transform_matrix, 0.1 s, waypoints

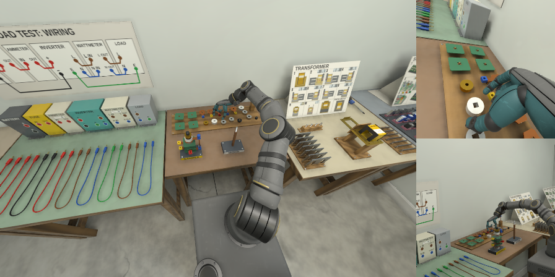R 592 -16 61, -28 28 -92, 71 71 0, 31, tips 13 9 105, 13 69 105, 5 36 63. Base. Head -10 52. Camera 14 145 614, 61 -11 -79, -17 -99 0
matrix: -0.648 0.709 -0.278 0.592 0.650 0.705 0.283 -0.016 0.396 0.003 -0.918 0.061; gripper: 0.031; thumb: 0.013 0.009 0.105; index: 0.013 0.069 0.105; middle: 0.005 0.036 0.063
base: 0.000 0.000 0.000
head: -0.173 0.909

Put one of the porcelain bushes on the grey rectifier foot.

matrix: -0.649 0.710 -0.275 0.596 0.652 0.705 0.279 -0.015 0.392 0.001 -0.920 0.058; thumb: 0.013 0.010 0.104; middle: 0.006 0.036 0.062
